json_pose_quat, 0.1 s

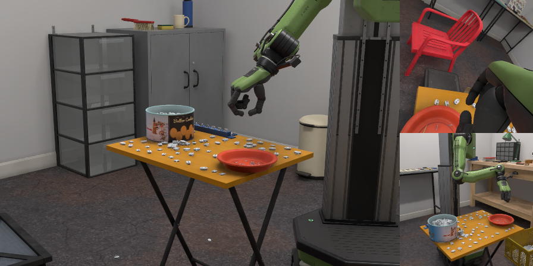R 450 -443 148, 1 -3 -100, 38 -92 4, 4, tips 18 34 106, 18 61 108, 6 44 74, -10 40 66. Base. Camera 1833 -432 444, -97 -10 -24, -10 99 1
{"arm": {"position": [0.450, -0.443, 0.148], "rotation": [0.018, 0.980, 0.196, 0.004], "gripper": 0.004, "thumb": [0.018, 0.034, 0.106], "index": [0.018, 0.061, 0.108], "middle": [0.006, 0.044, 0.074], "ring": [-0.010, 0.040, 0.066]}, "base": [0.000, 0.000, 0.000]}

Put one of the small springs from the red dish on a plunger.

{"arm": {"position": [0.451, -0.442, 0.122], "rotation": [0.020, 0.980, 0.196, 0.003], "thumb": [0.018, 0.033, 0.106], "index": [0.018, 0.061, 0.107]}}
